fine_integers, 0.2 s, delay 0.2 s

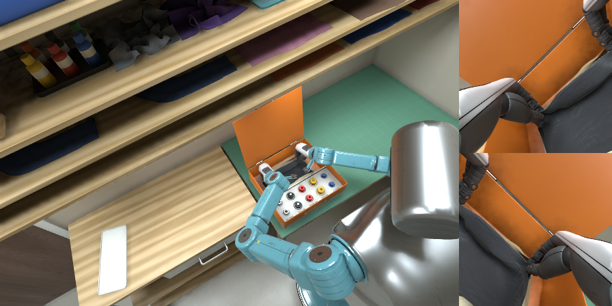R 536 -88 46, 15 -1 -99, 99 -3 15, 0, tips 16 41 125, 21 54 126, 4 51 126. L 542 110 45, 15 0 -99, -99 2 -15, 0, tips 13 -39 126, 20 -52 126, 3 -53 128. Base. Camera 27 399 1178, 54 -15 -83, -49 -86 -16
53597,-8767,4551,21674,21116,1589,0,1619,4076,12482,2069,5410,12616,385,5138,12554,54227,10959,4481,-21141,21674,-1650,0,1350,-3904,12609,2023,-5248,12623,344,-5295,12752,0,0,0

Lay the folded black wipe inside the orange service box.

53825,-8739,4437,21539,20988,1924,1424,1521,2985,12481,2083,6435,12612,378,6375,12544,54255,10957,4486,-21052,21582,-1840,1354,1463,-2974,12407,2140,-6328,12516,360,-6400,12542,0,-16,0
